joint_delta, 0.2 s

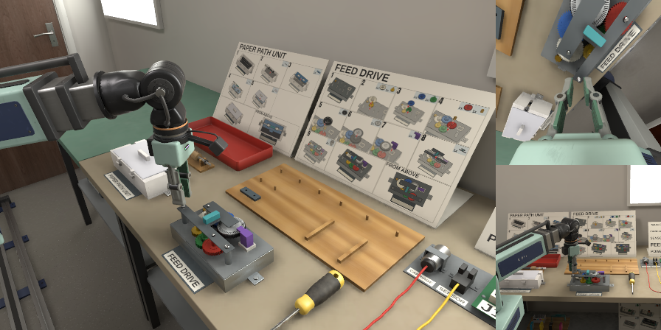R joints 36 97 25 25 0 -97 -162, 461 -294 110, 0 0 -100, -81 -59 0, 18. Torso joints 634. Base. Camera 203 -847 512, 54 68 -50, 77 -63 -4

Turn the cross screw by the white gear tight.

R500488499499500512501500 B500500500
